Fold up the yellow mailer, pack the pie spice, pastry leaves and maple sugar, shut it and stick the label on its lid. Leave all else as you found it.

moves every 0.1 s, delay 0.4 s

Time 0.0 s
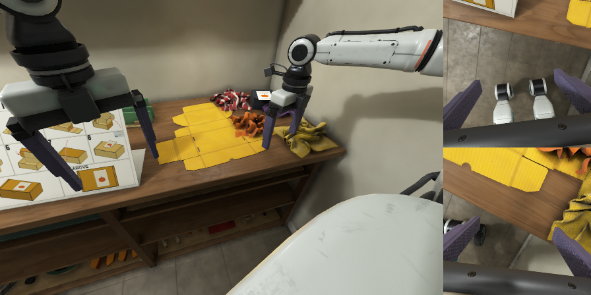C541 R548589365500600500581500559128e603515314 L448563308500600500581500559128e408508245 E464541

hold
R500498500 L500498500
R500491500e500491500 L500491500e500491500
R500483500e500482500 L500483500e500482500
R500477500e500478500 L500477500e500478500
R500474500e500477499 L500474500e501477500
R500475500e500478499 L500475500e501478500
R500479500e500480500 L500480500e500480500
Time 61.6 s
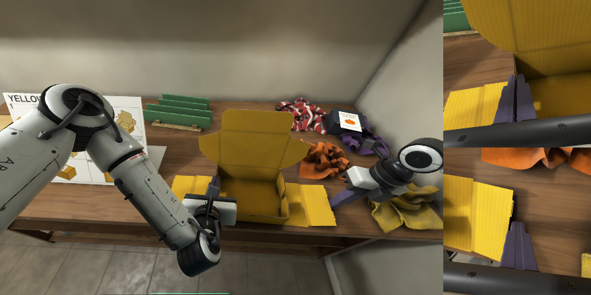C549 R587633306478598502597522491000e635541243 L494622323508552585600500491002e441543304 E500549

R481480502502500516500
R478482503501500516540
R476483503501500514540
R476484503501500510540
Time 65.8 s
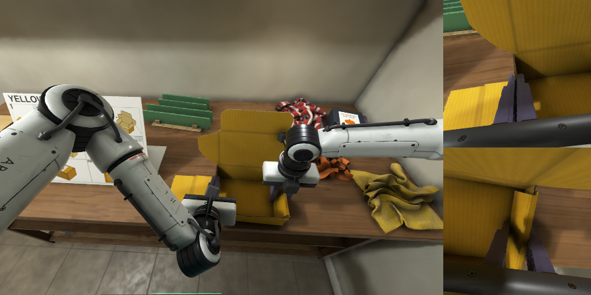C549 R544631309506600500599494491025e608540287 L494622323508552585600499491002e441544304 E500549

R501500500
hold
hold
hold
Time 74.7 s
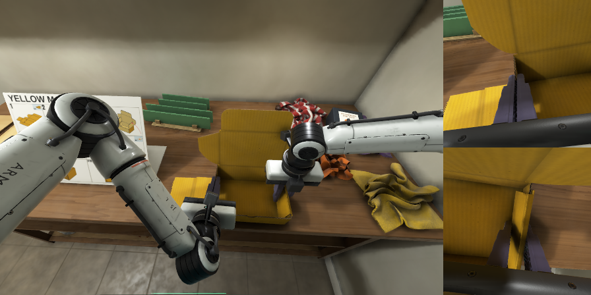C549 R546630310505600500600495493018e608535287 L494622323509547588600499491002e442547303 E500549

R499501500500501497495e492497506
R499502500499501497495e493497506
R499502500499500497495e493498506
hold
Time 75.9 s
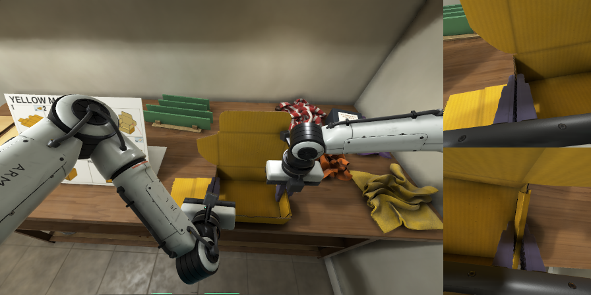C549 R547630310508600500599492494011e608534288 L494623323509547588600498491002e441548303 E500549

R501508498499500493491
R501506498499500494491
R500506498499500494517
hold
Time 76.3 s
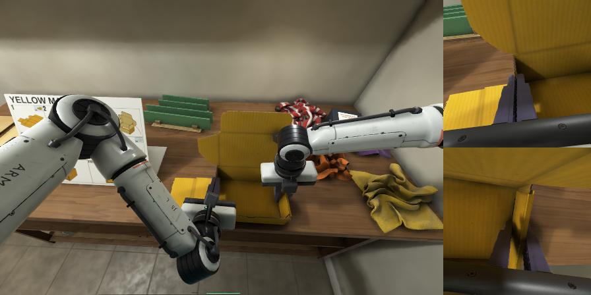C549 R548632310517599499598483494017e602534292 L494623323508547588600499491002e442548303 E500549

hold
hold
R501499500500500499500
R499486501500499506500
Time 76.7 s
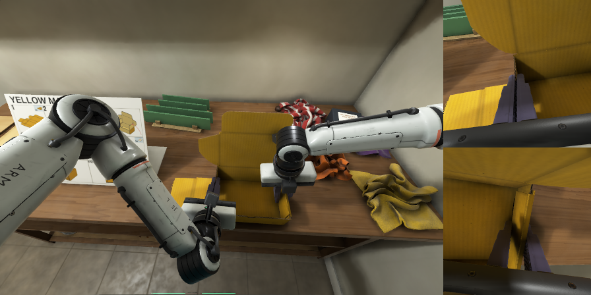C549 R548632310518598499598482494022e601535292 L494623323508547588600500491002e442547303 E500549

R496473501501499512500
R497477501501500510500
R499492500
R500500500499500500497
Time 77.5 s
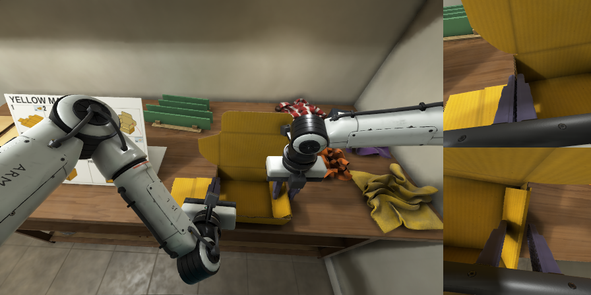C549 R546625310509600500599491494035e608532288 L494623323508547588600499491002e442548303 E500549

hold
R500507500500500502500
R499511500500500505467
R500509500
hold
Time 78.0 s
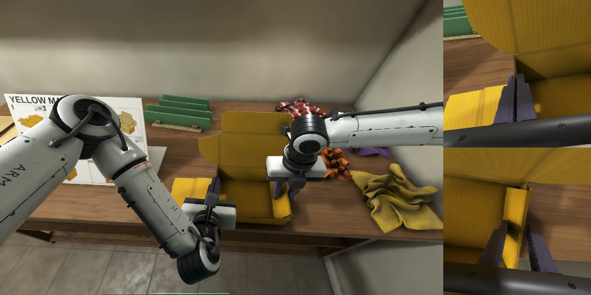C549 R547625310509600500599491494033e608532288 L494623323508547588600499491002e442548303 E500549

hold
hold
R500506500500500493500
R502508500499500488500e475495520
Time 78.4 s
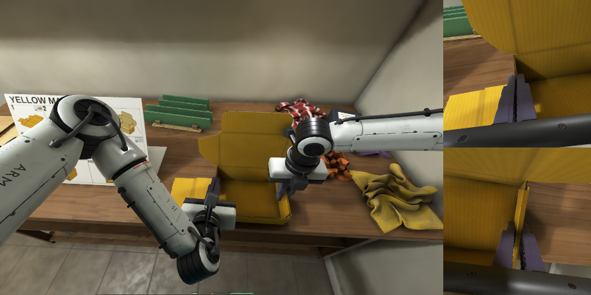C549 R546627310503600500600497494009e611534285 L494623323508547588600500491002e442548303 E500549

R503510500499500484500e466498525
R504513500498500481500e461502527
R504516500498500480500
R504519500499500481500
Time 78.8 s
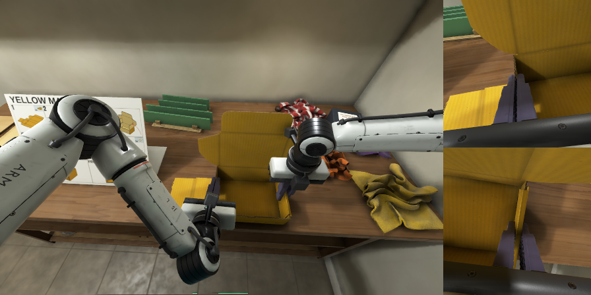C549 R547627310504600500600496494009e610534286 L494623323508547588600500491002e442548304 E500549

R503522500499500487500
R502524499
hold
hold
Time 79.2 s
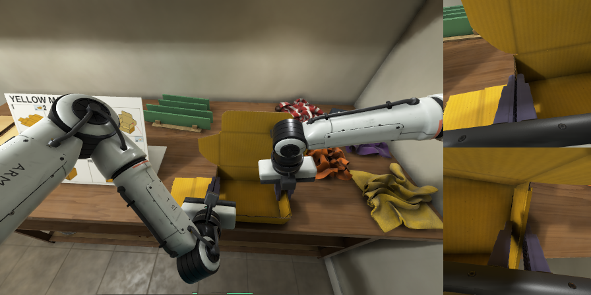C548 R548627310529596499596471494020e594532297 L494622323508547588600500491002e442547304 E500549

hold
R500518499498500498497 L500504500501499500522
hold
hold
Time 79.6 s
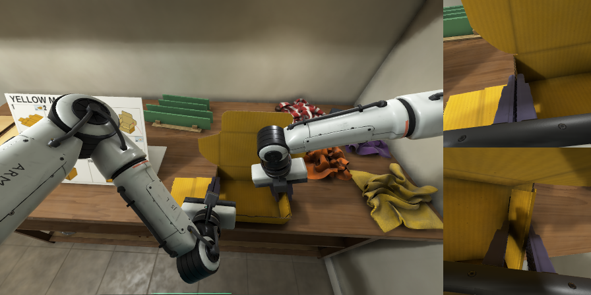C548 R549629311534594499594466494025e592533298 L494622323508547588600500491002e442547304 E500549

hold
R499513499499500498497
hold
R498506499500500502500 L500495499499501500500
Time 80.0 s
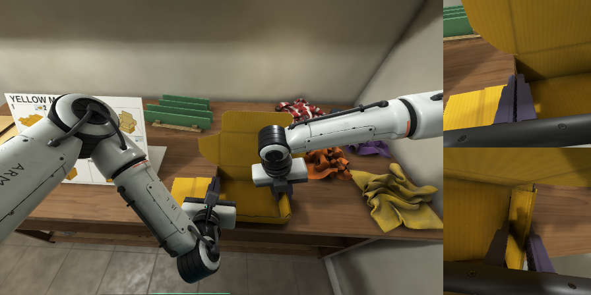C548 R549629311534594499594466494027e592533298 L494622323508547588600500491002e442547304 E500549

R496502499500500508500 L501479496496502501500
R496497499500500513500 L509466491495507501497e489469503
R497493500501500515497 L520467484496517500497
R498493500501500511497 L531477477500526499500e496467500
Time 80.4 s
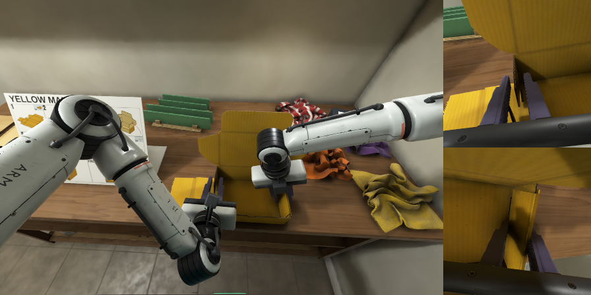C549 R549631310534594498594466494030e591534298 L494622323508547588600500491024e442548303 E500549

R498496501500500505497 L539488473503533498500e498476499
R499500501500500501500 L545497471504536497497e489495499
R500501500500500500497 L549500472504536497500e476510499
L554502474504532497497e478522500
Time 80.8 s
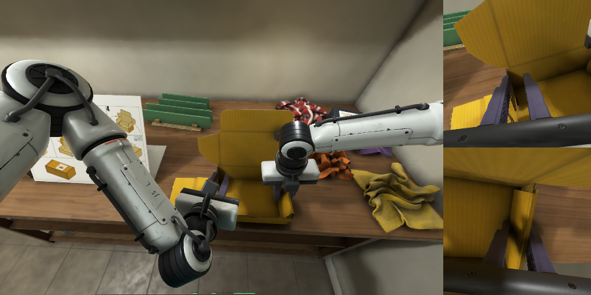C549 R547628309515599499599485494026e602533291 L500608317523552582596500473022e437535304 E500549

R500500500500500500497 L559504478503526497500e495525500
L558505483502520498497
R501501500500500499497 L552506487501516498500
L537504491500511498497
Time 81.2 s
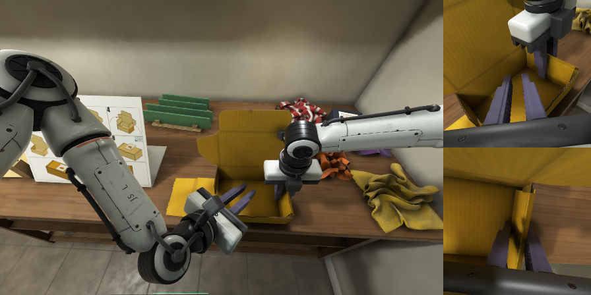C549 R547628309512599499599488494021e605533289 L520607305563546562570500429015e433532304 E500549

R500501500500500500497 L516502496
L504501499500502500497
R500501500500500499497 Le501498500
hold
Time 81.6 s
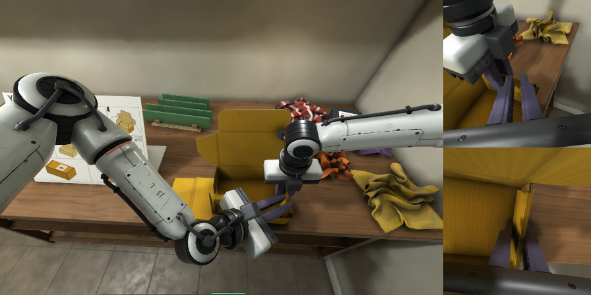C549 R547628309512599499599488494016e605533289 L544609298579542543548501412008e437539304 E500549

R500501500500500499497 L500500501
hold
R500500500500500499497
R500500500500500499497
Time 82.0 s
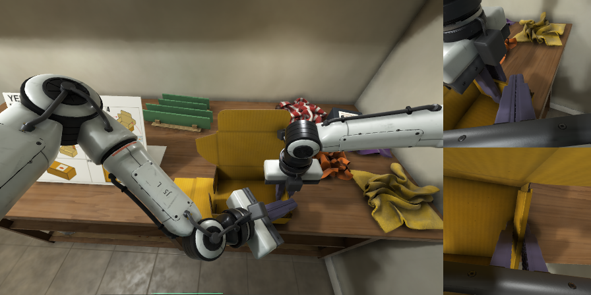C549 R547628310512599499599488494013e605533289 L546609297581542541545501411000e439540304 E500549

R501501500500500499497 L500500501
R501501500
R501501500500500499497
L500501500
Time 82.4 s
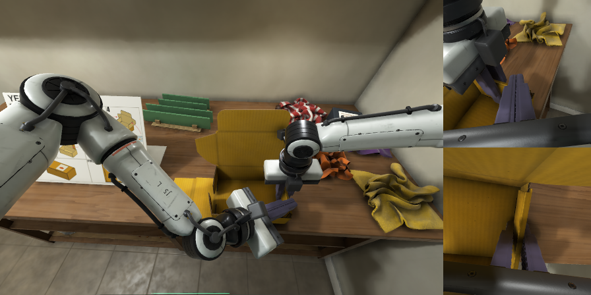C549 R547628309512599499599488494012e605533289 L546609297581542541545500411000e439540304 E500549

hold
L499505500
L498509500
L497513500
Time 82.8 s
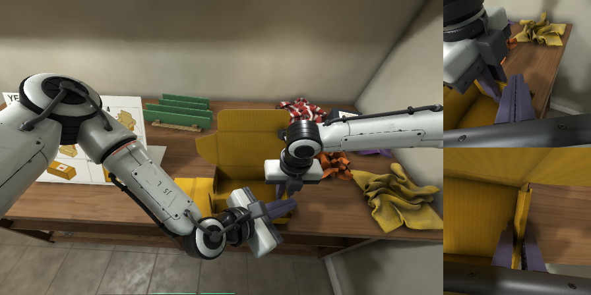C549 R547628309511599499599489494011e606533289 L546609297581542541545500411000e439540304 E500549

L497515500e501509499
L496516500e504506499
R501496500499500497506 L496517501498499502500
R501496499499500497506
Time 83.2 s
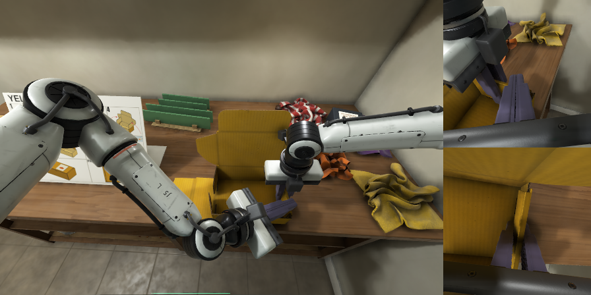C549 R547629309510599500599490494012e606533289 L546610297582540541545501410000e438542304 E500549

hold
hold
R501496500
hold
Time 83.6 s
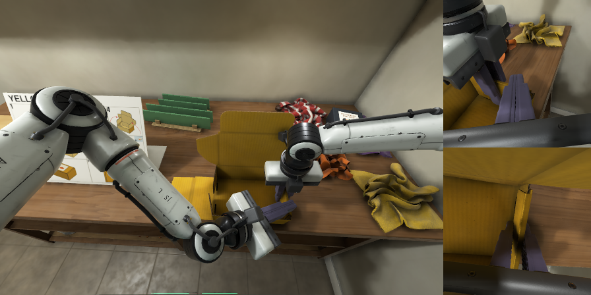C549 R547630310510600500599490494013e607534289 L547612297583538541544500410000e438544304 E500549

hold
R501499500 L495517501
R501501500 L494519501e496509499
R501503500 L493520500e494512498
R501504500 L492522499e495511498
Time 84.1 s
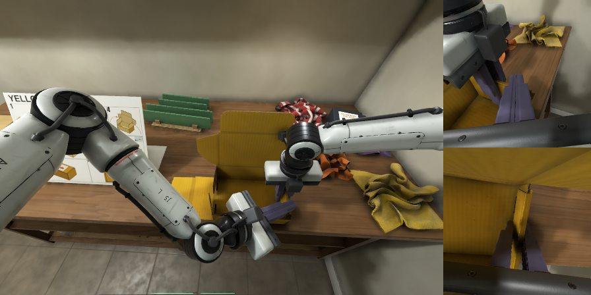C549 R547630310510599500599490495014e606534289 L547612297583538541544500410000e438545304 E500549

R501503499 Le497507499
hold
hold
hold
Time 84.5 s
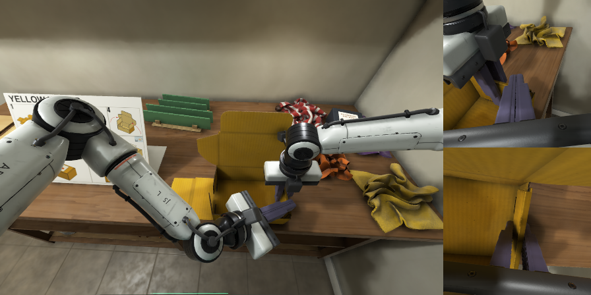C549 R547631310510599499599490495014e606534289 L546612298583537542545501411000e436548303 E500549

hold
hold
hold
hold
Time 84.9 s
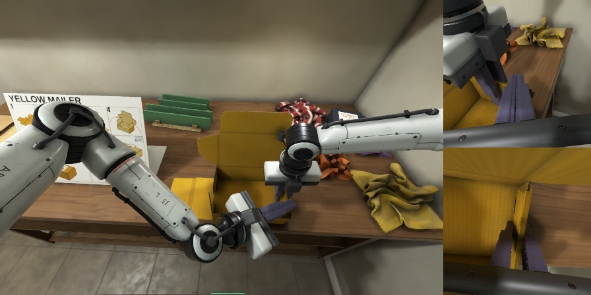C549 R547630310510599500599490495014e606534289 L546612298583536542545501411000e434550303 E500549

hold
hold
L493520498
L495513498
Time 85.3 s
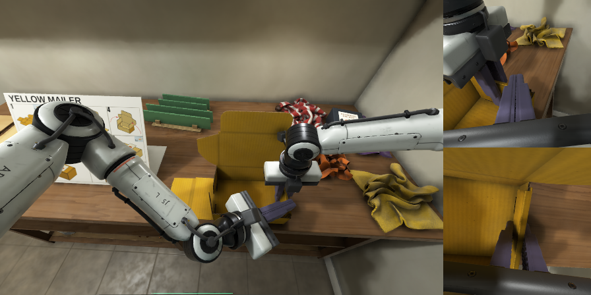C549 R547630310510599500599490495014e606534289 L546612298583536542545501411000e434550303 E500549

L496505498
L496499498
L496494495
R502502500499500497500 L494494488499501502500e502490501
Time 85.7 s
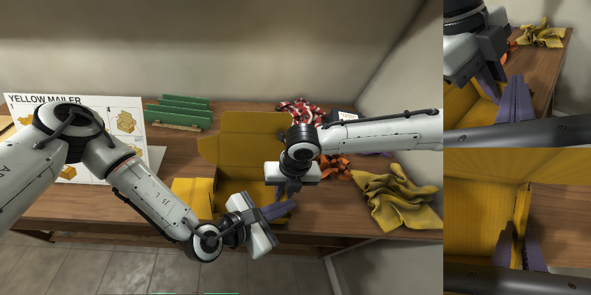C549 R547630310510599500599490495014e606534289 L546612298583536542545501411000e434550303 E500549

L492499480e502499500
L490505475500502500500e500508499
L489510473500503500500
L491517482e492525495
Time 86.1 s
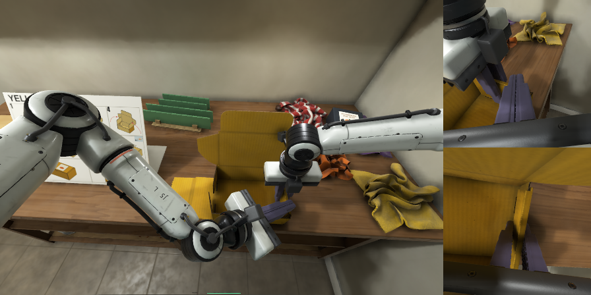C549 R547630310510599500599490494014e606534289 L545610296581541541545500411000e435546303 E500549

L494521495e487528493
L497515506e488516495
L499505511e493501499
L500501510
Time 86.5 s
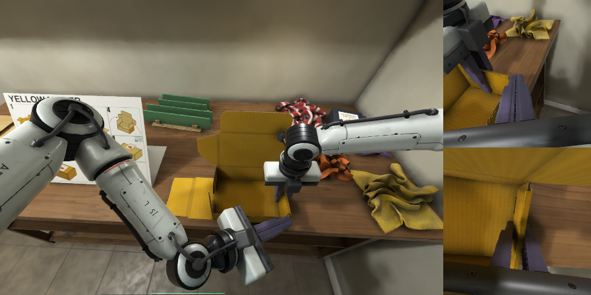C549 R547631310510599500599490494014e606534289 L541613286582542538542500409000e435548303 E500549

L501500510
R501504498 L500500511
L500500511
R500505496 L500500510
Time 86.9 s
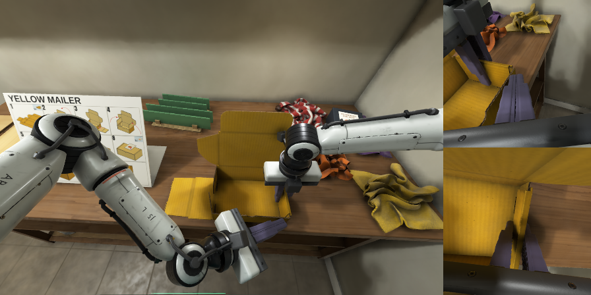C549 R547630310510599500599490495014e606534289 L540618287583542538541500409000e430555301 E500549

hold
hold
hold
L500501508
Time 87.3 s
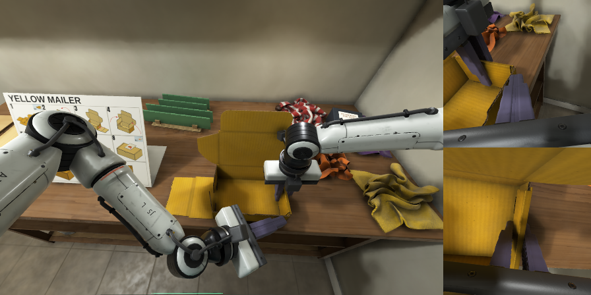C549 R547630311511599500599489495014e606534289 L540618289583542536540500409000e429554302 E500549

L500499508
L501494500
L503487494e511496501
L508480502501497500500e512488504
L511480514500497500500e509483504
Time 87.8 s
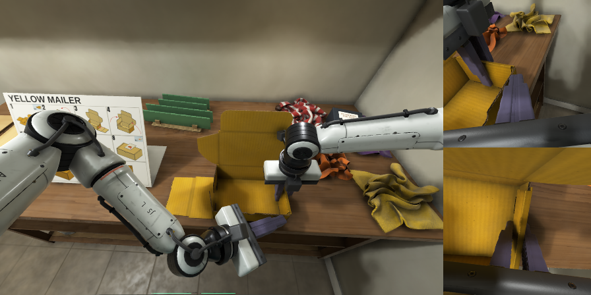C549 R547630311511599500599489495014e606534289 L540618289583542537540500409000e429554302 E500549

L512487524e503484503
L510496525500498500500e503492501
L506505516e501499501
L502510506
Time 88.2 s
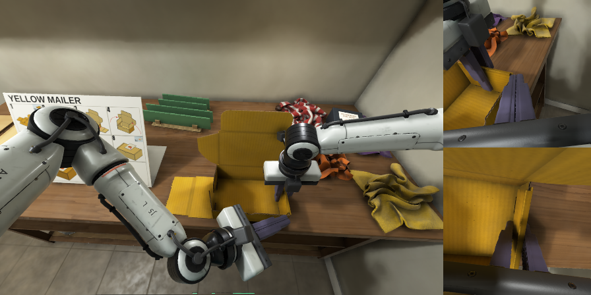C549 R547630310511599500599489494014e606534289 L541613289582542539543500410000e432551302 E500549

L500510501
L499509500
L499511499
L499513499
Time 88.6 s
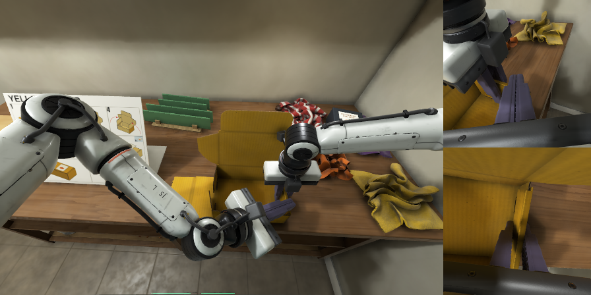C549 R547631310511599500599489494014e606534289 L545611298581542541545500411000e433547303 E500549

hold
hold
L499513499
hold
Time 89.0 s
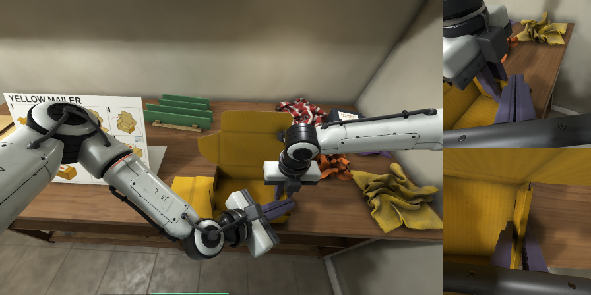C549 R547631311511599500599489494014e606534290 L546612299581540542545501411001e433550303 E500549

hold
R501505497499500498520
hold
hold
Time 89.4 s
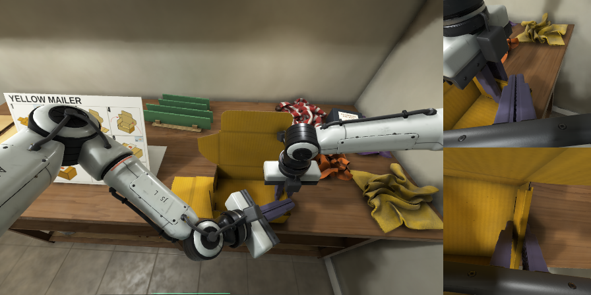C549 R547631311511599500599489494014e606534290 L546612299582539542546501411001e433551303 E500549

hold
L498514499497500503497
hold
R500497501500500500500
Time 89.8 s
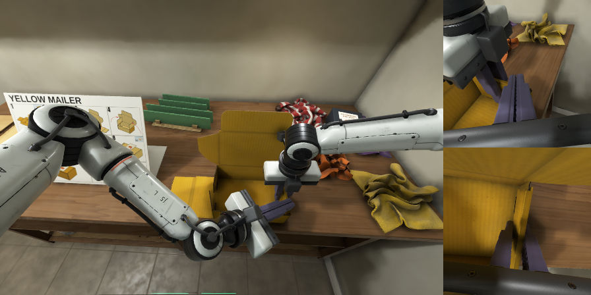C549 R547631311511599500599489494014e606534290 L546612299582539542546501411001e433551303 E500549

R499484502500500503500
R497474502500500505497e511486491
R498481501500500504500e506488494
R499493501
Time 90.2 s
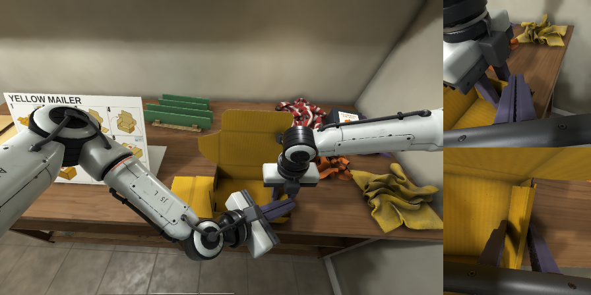C549 R547632310513599499599487494034e605535290 L546612299582538542545501411000e432552302 E500549

hold
hold
hold
hold
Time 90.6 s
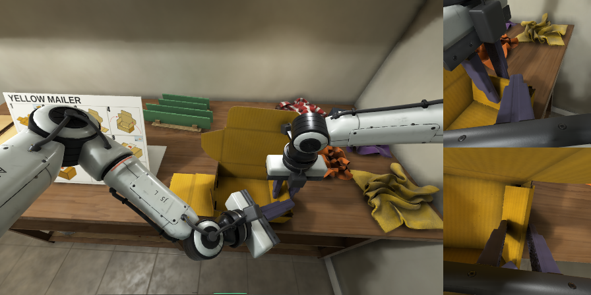C549 R546624310508600500600492494033e608530288 L546612299582539542546500411000e432551303 E500549

hold
hold
R501502500
hold
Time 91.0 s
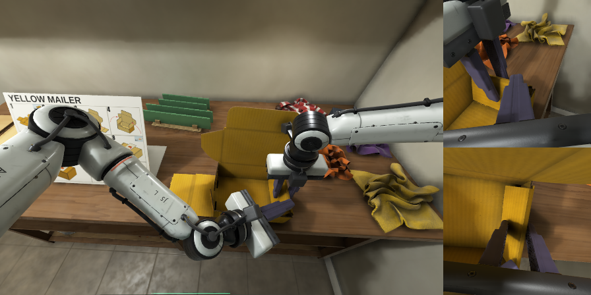C549 R546623310507600500600493494031e608530288 L546612298582539542546500411000e432551302 E500549

hold
hold
L487498502497499506540e497479503
L472486507495496509540e489459504
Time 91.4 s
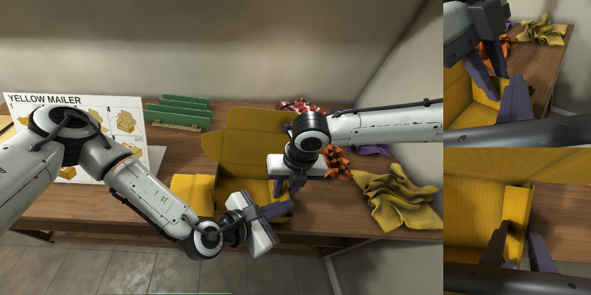C549 R546624310507600500600493494031e608530288 L546612298582539542546500411000e432551302 E500549

L455485517493487512540e484454502
Re499499500 L441493524490478514540e484459499
L439500527489470512540e490473498
L442504527489466510521e497487498
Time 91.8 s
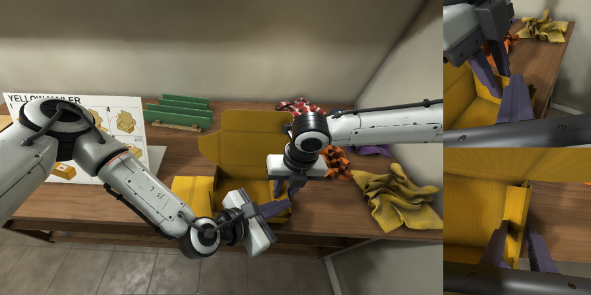C549 R546624310507600500600493494031e608530287 L540610300578545543548500412000e429543303 E500549

L444506526489463508500e501496499
L445506525490461506500e502501500
L451506522491464505500e502503500
L460505517492471505500
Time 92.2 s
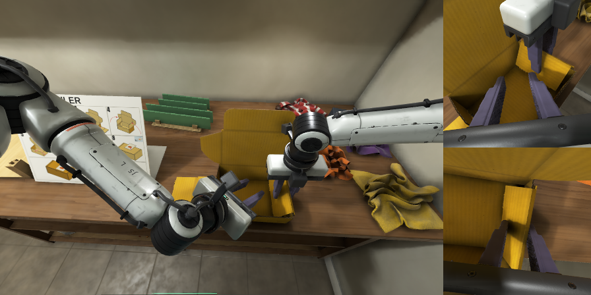C549 R546624310507600500600493494032e608530287 L518608309553563557575498434045e424532303 E500549

L476503509496483503500
L492501503499494501500
hold
L500500500
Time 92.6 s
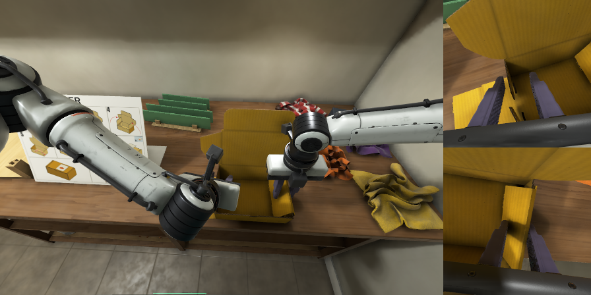C549 R546624310507600500600493494032e608530287 L496611319514575565598499481045e423531302 E500549

L500503499500499501500
L504516497500498501500
L509530494500497500500
L507537495e518525502
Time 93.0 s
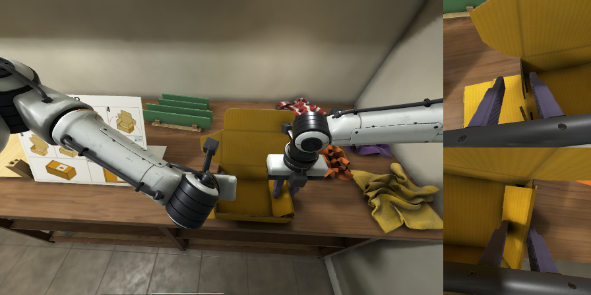C549 R546624310507600500600493494032e608530287 L493611320506577564600500491045e423532302 E500549

L503535497500499500500e512522500
L501522499e506515499
Le501504500
hold
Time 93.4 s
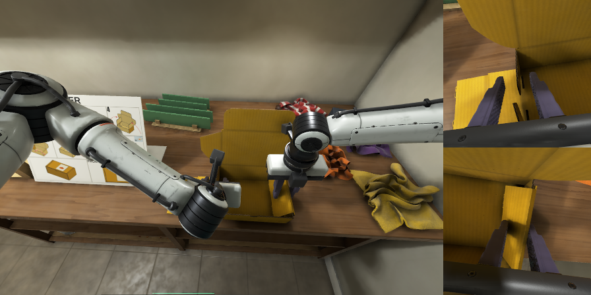C549 R546624310507600500600493494032e608530287 L495620319503577564600501494045e428538303 E500549

L500500499500500500497
L500500500500500500497
hold
hold
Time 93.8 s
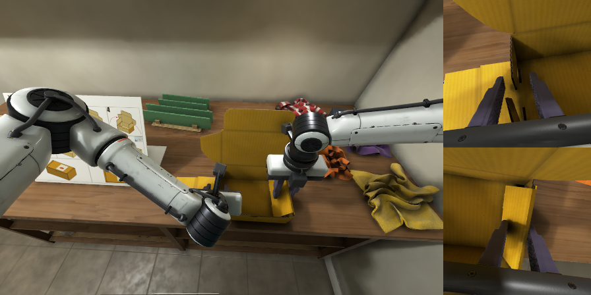C549 R546624310507600500600493494031e608530287 L495628319503577564600501495045e431544303 E500549

L500500500500500500497
L500500500500500500497
hold
L500500500500500500497
hold
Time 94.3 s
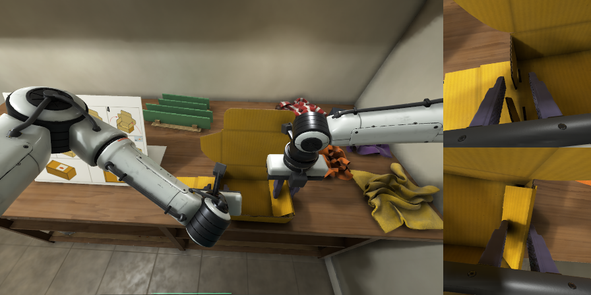C549 R546624310507600500600493494032e608530287 L495628318503577564600501494042e431544303 E500549

L500500500500500500497
hold
L500500500500500500497
hold
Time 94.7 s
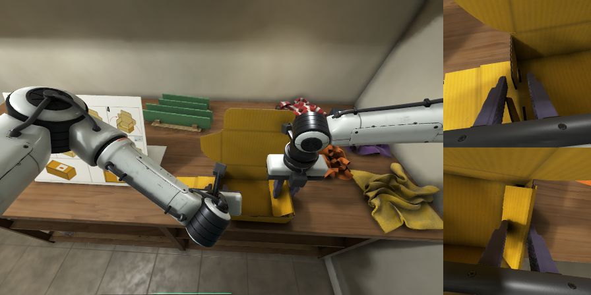C549 R546624310507600500600493494032e608530287 L495628318503577564600501494036e431544303 E500549

L500500500500500500497
hold
L500500500500500500497
hold
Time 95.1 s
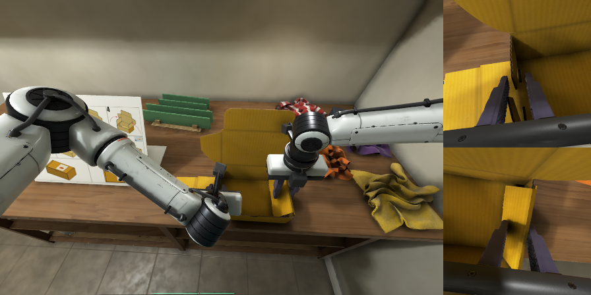C549 R546624310507600500600493494032e608530287 L495628318503577564600501494030e431544303 E500549

L500500500500500500497
hold
L500500500500500500497
hold
